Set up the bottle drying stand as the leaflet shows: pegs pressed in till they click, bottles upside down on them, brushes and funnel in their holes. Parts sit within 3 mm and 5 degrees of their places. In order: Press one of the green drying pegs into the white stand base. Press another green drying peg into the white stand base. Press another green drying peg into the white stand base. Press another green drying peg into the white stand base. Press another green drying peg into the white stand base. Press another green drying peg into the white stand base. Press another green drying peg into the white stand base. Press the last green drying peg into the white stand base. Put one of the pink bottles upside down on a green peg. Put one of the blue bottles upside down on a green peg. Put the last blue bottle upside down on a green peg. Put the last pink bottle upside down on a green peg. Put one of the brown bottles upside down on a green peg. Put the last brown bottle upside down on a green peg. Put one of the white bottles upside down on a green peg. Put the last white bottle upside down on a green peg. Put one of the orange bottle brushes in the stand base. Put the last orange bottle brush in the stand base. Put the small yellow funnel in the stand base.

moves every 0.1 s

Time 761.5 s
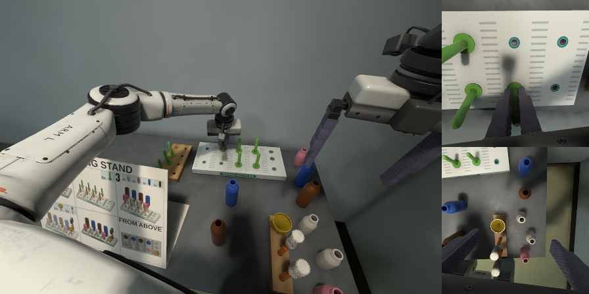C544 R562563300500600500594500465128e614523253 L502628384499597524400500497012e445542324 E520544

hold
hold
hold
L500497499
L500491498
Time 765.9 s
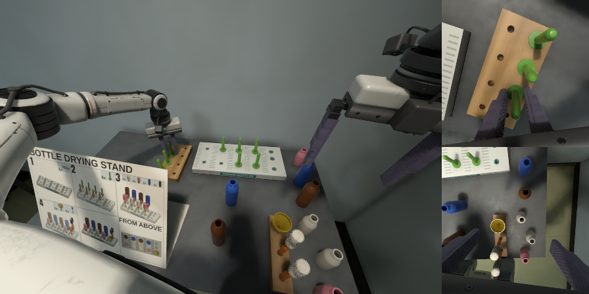C544 R562563300500600500594500465128e614523253 L443631376500600500406500465027e406540316 E520544

hold
hold
L500499500
L500495500
L501489500
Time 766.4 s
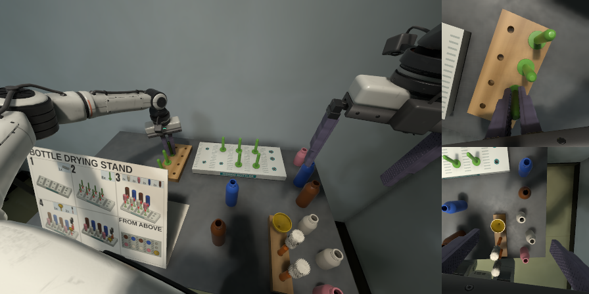C544 R562563300500600500594500465128e614523253 L443629376500600500406500465012e405539315 E520544

L504480499
L509473498499501500500
L522471494
L535473490500501500500
L543477489500502500500
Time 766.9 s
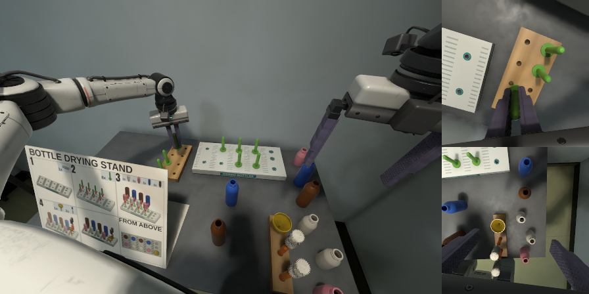C544 R562563300500600500594500465128e614523253 L455615373500600501406500467012e407534316 E520544

L546482488e521490509
L547488488e525492510
L548493488500501500500e527493509
L549497488500502500500
L549502488
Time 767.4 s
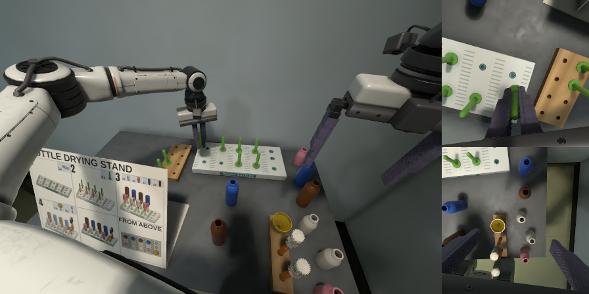C544 R562563300500600500594500465128e614523253 L482610367499600500405499469012e421530321 E520544

L547510488500501499500
L543516488500502499500
L533521491
L521524495e519510502
L510520498
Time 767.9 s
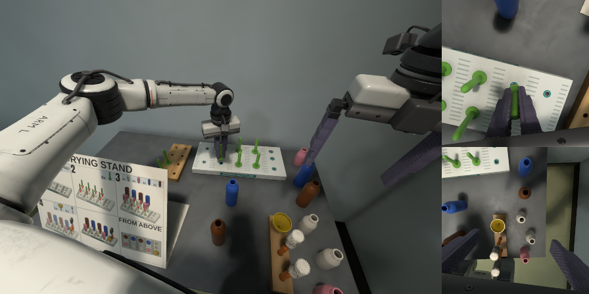C544 R562563300500600500594500465128e614523253 L500621362500600500404500471012e437536324 E520544

L503513499
hold
L499501501
L500500501
hold
hold
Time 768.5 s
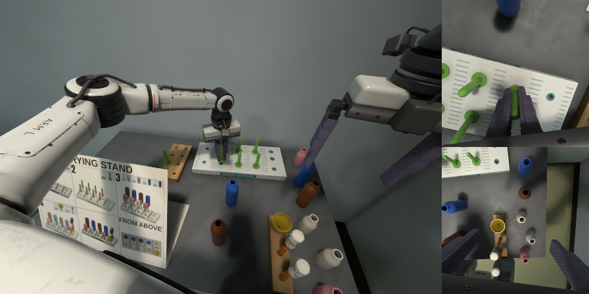C544 R562563300500600500594500465128e614523253 L500623362500600500404500471012e437537324 E520544

L500500500
L500502500
L500505500
L500508500
L500511500
L499512500
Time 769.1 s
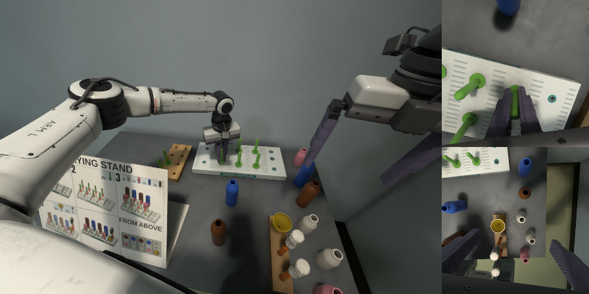C544 R562563300500600500594500465128e614523253 L500626362500600500404500471012e438539324 E520544

L500513500
L500514500
L500513500
L500509500
L500504500
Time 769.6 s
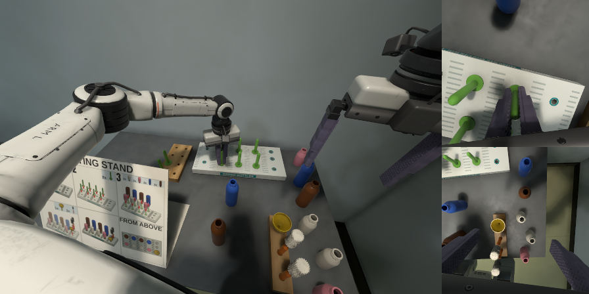C544 R562563300500600500594500465128e614524254 L500629362500600500404500471012e439541325 E520544

L500499500
L500498500
hold
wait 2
L500500500
L500501500500500500517
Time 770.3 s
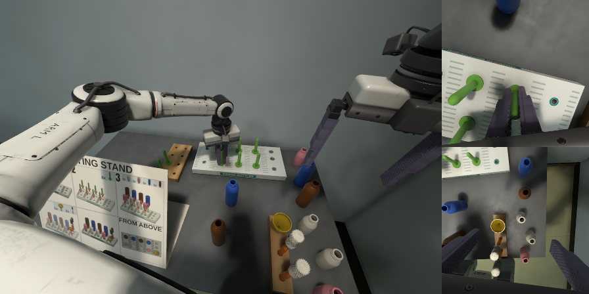C544 R562563300500600500594500465128e614523253 L500629362500600500404500471012e438541324 E520544

hold
hold
hold
hold
L500494500
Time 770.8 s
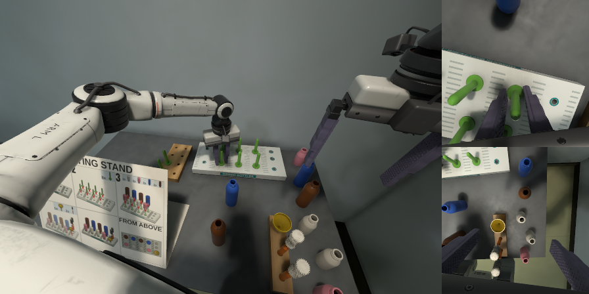C544 R562563300500600500594500465128e614523253 L500629362500600500404500471029e438541324 E520544

L500485500
L500472500e497482501
L499461500500500499500
L497454500501500495500
L494451500501500491500
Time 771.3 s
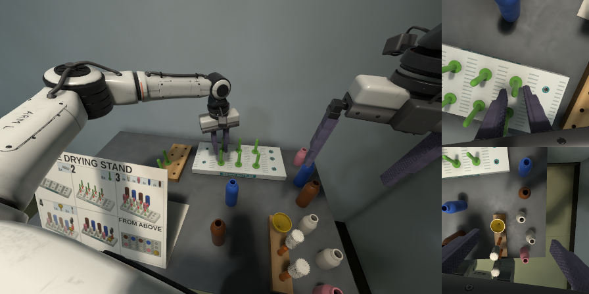C544 R562563300500600500594500465128e614523253 L499609362506600501404506471029e433532324 E520544

L484453501501499490500
L473459501500498492500e459485489
L463468502500499494500e458488486
L456477502499499496500
L450487502
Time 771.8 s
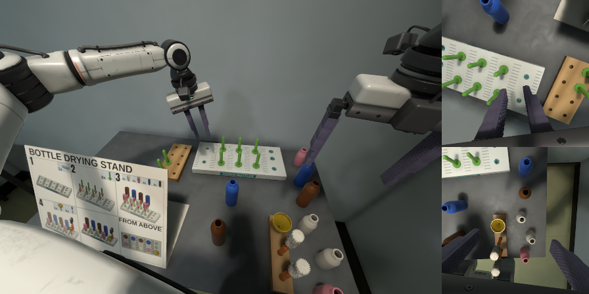C544 R562563300500600500594500465128e614523253 L480591363518598503407518469029e410525317 E520544

L448496501499499501500
L447503501499499503500
L447508501499499506500e477500485
L448517502498499509500
L452524502498498511500
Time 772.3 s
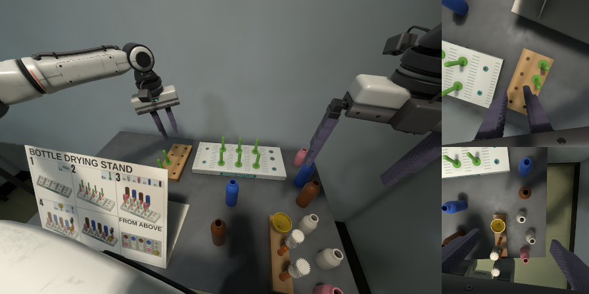C544 R562563300500600500594500465128e614523253 L451596364508600501406508466029e395527309 E520544

L461532502499499510500
L472535502499499506500
L485527501500500503500
L496515500
L500506500
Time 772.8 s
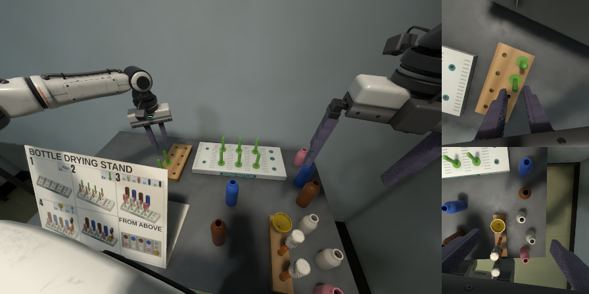C544 R562563300500600500594500465128e614523253 L441609364500600500406500466029e392532307 E520544

L501502500
hold
hold
L500505500
L500513500
L500526500
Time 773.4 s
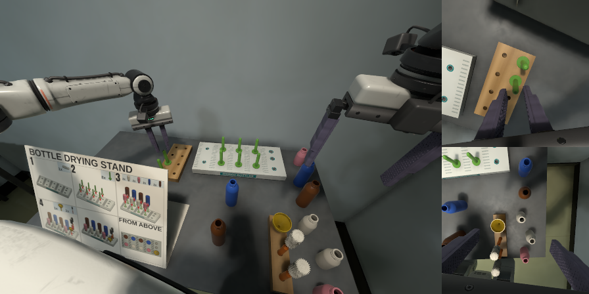C544 R562563300500600500594500465128e614523253 L441612364500600500406500466029e393533307 E520544

L500537500e504509504
L500539500e506509505
L500533500
L500522500
L500511500
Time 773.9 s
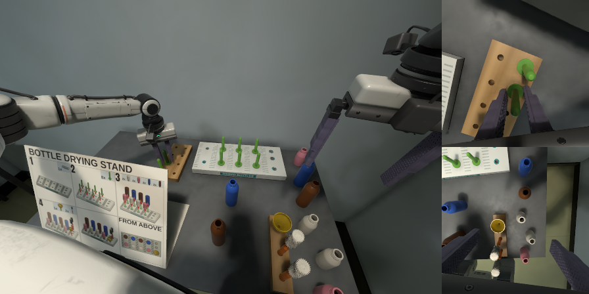C544 R562563300500600500594500465128e614523253 L441630364500600500406500466029e395538309 E520544

L500504500500500500500
hold
hold
L500499500500500500471
hold
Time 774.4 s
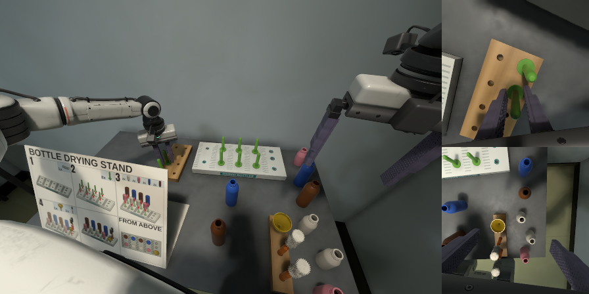C544 R562563300500600500594500465128e614523253 L441631364500600500406500466029e396538310 E520544

L500500500
hold
hold
hold
L500499500
L500495500
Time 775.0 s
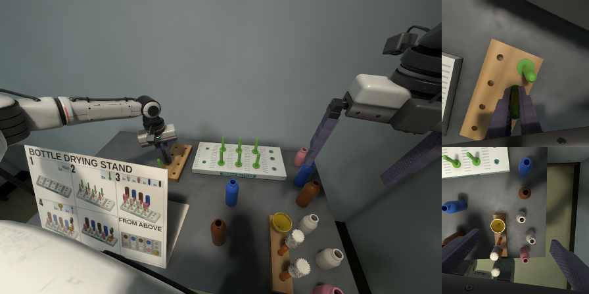C544 R562563300500600500594500465128e614523253 L441631364500600500406500466012e396538310 E520544

L501489500500499500500
L504479502500497500500
L508471505499495500500
L519469512498493500500
L530471518498490501500
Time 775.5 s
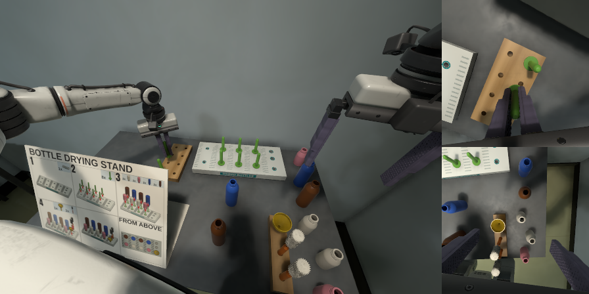C544 R562563300500600500594500465128e614523253 L446619367501600499409500459012e398535311 E520544

L537475522499488501500e538488521
L541481523500488501500
L543489522501489500500
L545498521501489500500
L545509519501488500500
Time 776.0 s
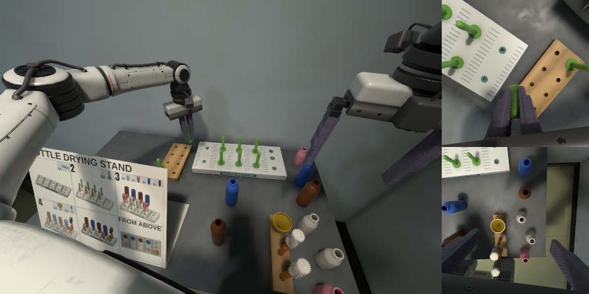C544 R562562300500600500594500465128e614523253 L468609379500600497420498440012e423532322 E520544

L542517517502488500500
L532524513503490500500
L520526508503493500500
L509521504502496500500
L502514502
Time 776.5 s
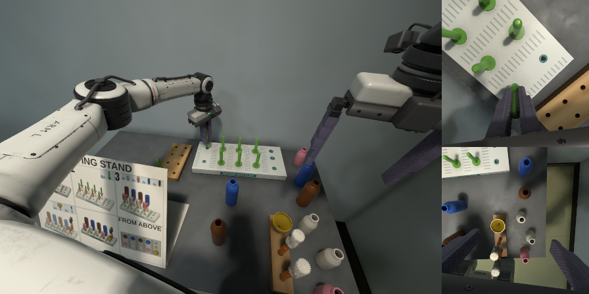C544 R562562300500600500594500465128e614523253 L483621384500600500431500427012e441539324 E520544

hold
L500502500
hold
hold
L499501500
L499502500
